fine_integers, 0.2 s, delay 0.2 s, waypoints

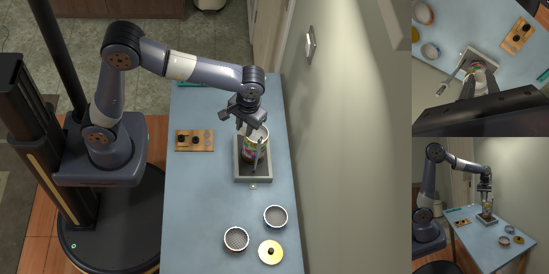R 505 -26 219, 0 0 -100, -77 64 0, 26. Base. Camera 390 -737 1284, 0 54 -84, 100 1 1
50504,-2645,21917,13354,-28418,49,2595,0,0,0

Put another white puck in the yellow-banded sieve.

54876,-1224,20763,13468,-28417,9,1806,-1,3,5
